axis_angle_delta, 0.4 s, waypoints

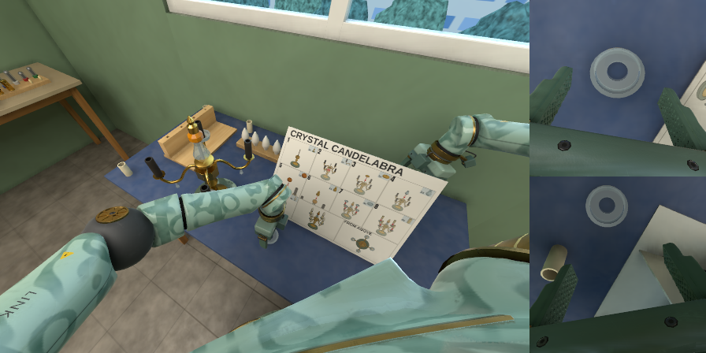R 314 -595 126, 7 22 -97, -95 30 0, 87. L 354 -140 45, 0 -1 -100, 68 -73 0, 87. Base. Head -22 51. Camera 123 -29 629, 59 -23 -77, -37 -93 0

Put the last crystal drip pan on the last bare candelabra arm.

right position: 0.3 -1.3 -9.6; rotation: 0.91 -0.31 0.26 1.4
left position: 0.0 0.1 -0.1; rotation: 0.04 0.05 -1.00 0.5
